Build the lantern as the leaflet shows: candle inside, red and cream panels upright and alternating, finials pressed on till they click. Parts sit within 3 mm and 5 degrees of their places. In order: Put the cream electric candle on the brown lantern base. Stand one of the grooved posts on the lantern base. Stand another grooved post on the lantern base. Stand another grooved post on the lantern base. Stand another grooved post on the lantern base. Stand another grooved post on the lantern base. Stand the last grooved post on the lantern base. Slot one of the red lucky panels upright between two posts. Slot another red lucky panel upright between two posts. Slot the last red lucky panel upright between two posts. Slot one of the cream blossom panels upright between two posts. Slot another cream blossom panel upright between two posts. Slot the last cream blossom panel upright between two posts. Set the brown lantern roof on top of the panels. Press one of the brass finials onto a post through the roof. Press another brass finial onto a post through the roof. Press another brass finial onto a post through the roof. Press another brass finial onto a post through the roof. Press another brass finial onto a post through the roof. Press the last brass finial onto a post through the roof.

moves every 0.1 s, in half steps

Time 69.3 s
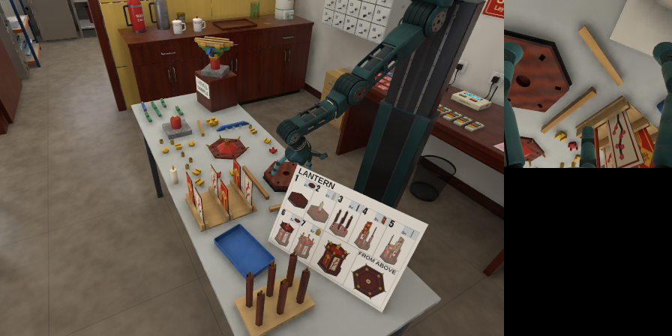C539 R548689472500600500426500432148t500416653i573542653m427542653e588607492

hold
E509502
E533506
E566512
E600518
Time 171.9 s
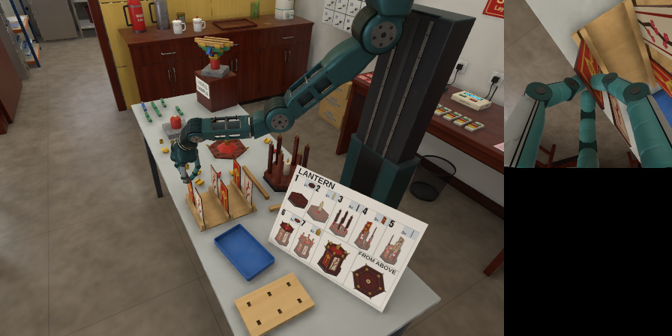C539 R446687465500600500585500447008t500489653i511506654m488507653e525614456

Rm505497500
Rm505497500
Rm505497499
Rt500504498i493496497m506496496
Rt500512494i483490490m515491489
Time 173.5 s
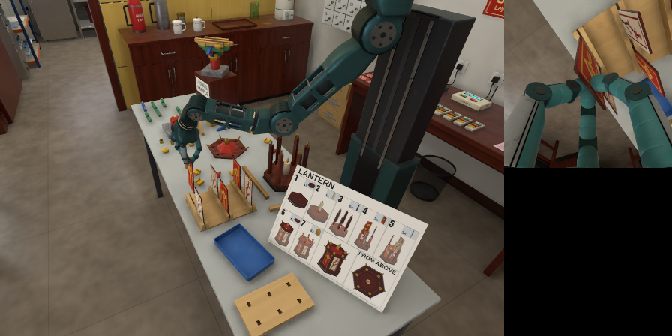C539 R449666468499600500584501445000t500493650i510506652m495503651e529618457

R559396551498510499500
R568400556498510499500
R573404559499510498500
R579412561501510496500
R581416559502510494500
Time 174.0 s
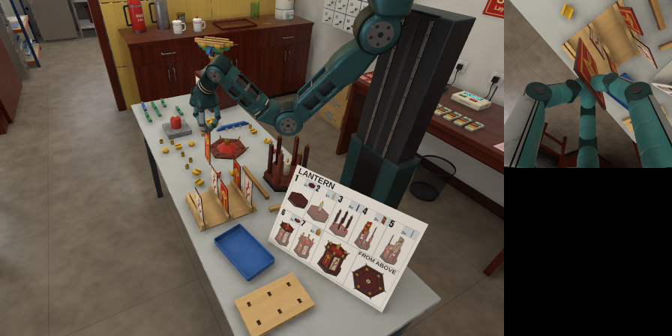C539 R466640482498600499579501438000t500493650i510506652m495503651e534621464

R575428553502510494500
R564440546501508496500
R545458533501504496500
R528472520501502496500
R512486509
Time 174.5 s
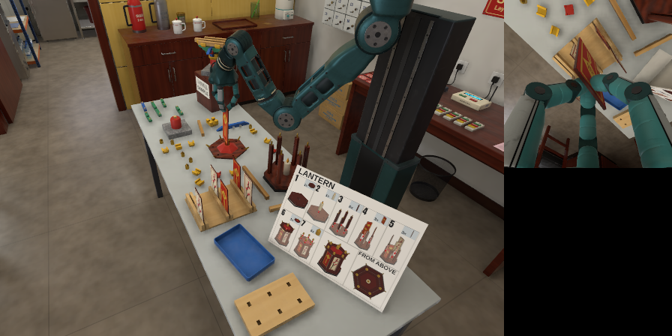C539 R481627492500600500575500434000t500493650i510506652m495503651e534620469

R503496503501502498500
hold
hold
B497500501
B489500506
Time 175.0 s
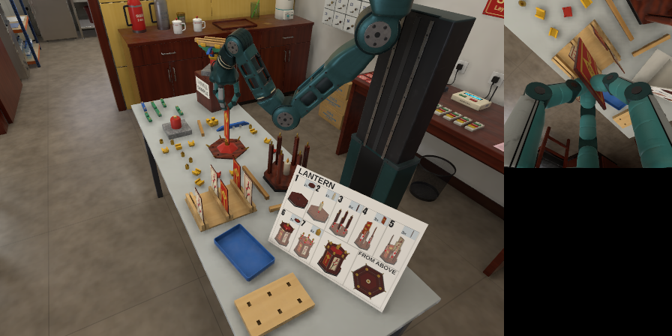C539 R481626492501600500575499433000t500493650i510506652m495503651e534620470

B477500512
B465499520
R511496505 B454499526
R511496503 B444498530
B437498532
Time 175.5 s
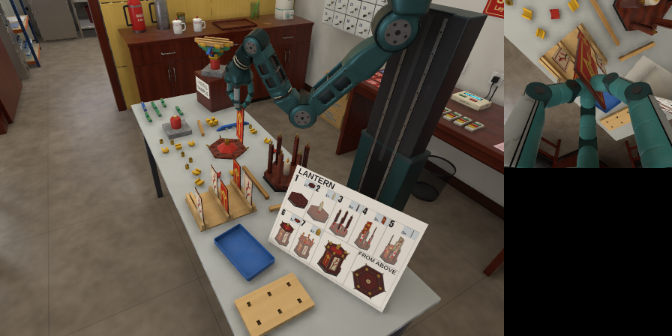C539 R496626493501600501579499439000t500493650i510506652m495503651e550620474

B433498535
B432498535
B432498536
B435498534
R498500499 B439498531
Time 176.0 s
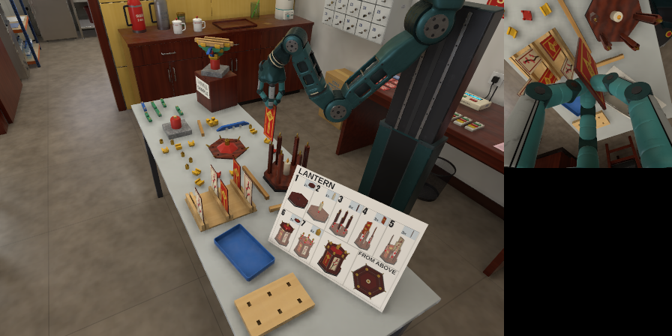C539 R524626497501600501586500449000t500493650i510506652m495503651e579620485

B446498527
B456499522
B467499516
B480499510
R493504496
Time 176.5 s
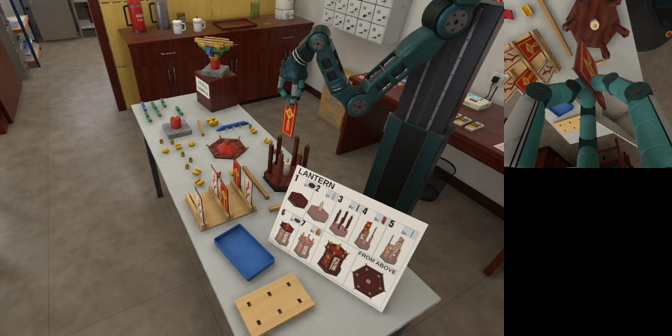C539 R540626502500600500590500456000t500493650i510506652m495503651e596620494

hold
hold
hold
hold
hold
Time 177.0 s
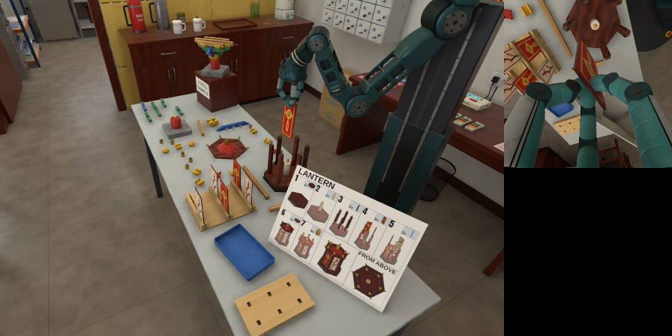C539 R539626502501600501590499456000t500493650i510506652m495503651e596620494

hold
hold
hold
R512504512502502501500 B500500500
R529506529502504504500
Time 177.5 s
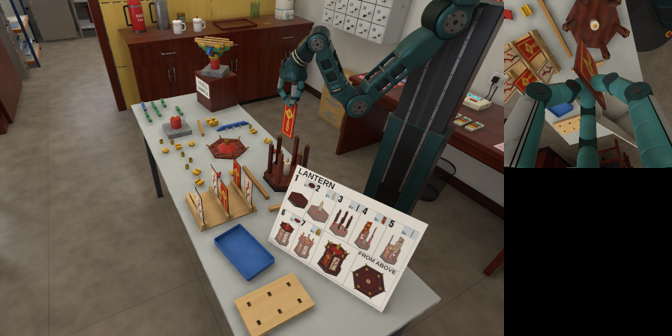C539 R540626502501600501590500455000t500493650i510506652m495503651e597620494

R557514552504510505500
R574520567506512506500
R574528560503514499500
R559534542499512490500
R533536519497508489500
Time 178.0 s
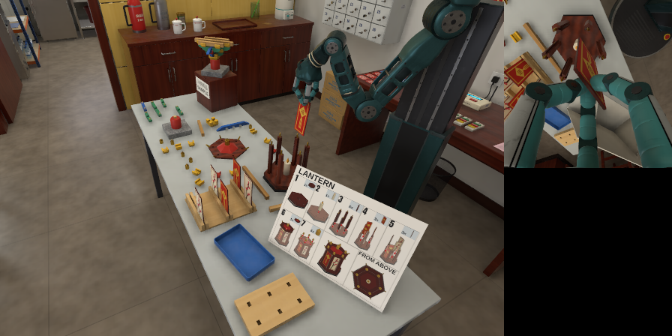C539 R556632516500600503585501447000t500493650i510506652m495503651e610628500

R513534505498502492500
R503522499
hold
R500500500
hold
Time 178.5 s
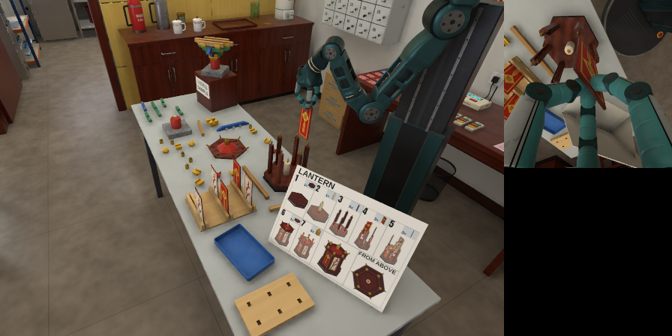C539 R558637517504600502584498446000t500493650i510506652m495503651e613629500

R500500500
R500510500500502500500
R502522501
R502526501500502500500
R502524501500502500500
